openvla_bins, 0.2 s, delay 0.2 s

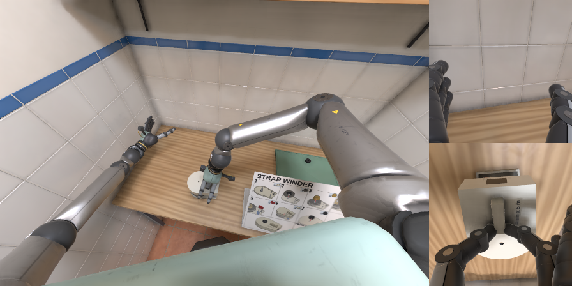R -31 189 695, -23 58 78, -19 76 -62, 7, tips 0 -14 144, 23 88 141, 0 11 146, -23 78 145. L -297 -100 808, 42 -72 55, 91 36 -22, 126, tips 0 76 145, 23 -74 147, 0 -74 147, -23 -74 147. Camera 767, 0 -63 -77

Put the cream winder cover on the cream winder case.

128 133 134 129 127 128 0 128 128 128 128 128 128 128 128 128 128 128 128 128 128 128 128 128 128 255 128 128 128 128 128 128 128 128 128 128 128 128
